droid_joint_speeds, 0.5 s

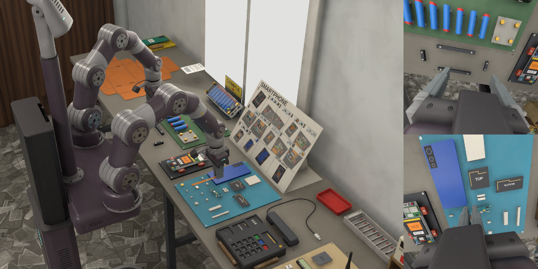R joints -13 20 45 78 -2 31 14, 479 -94 68, 11 1 -99, 2 -100 -1, 9. L joints 25 17 25 98 0 40 -25, 407 349 134, 0 0 -100, 0 -100 0, 94. Torso joints 681. Base. Camera -308 -1447 1354, 38 72 -58, 89 -46 0

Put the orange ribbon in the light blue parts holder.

[0.55, -0.05, 0.04, 0.10, 0.11, -0.08, -0.63, 1.00, 0.00, 0.00, 0.00, 0.00, 0.00, 0.00, 0.00, 0.00, 0.000, 0.000, 0.000, 0.000]
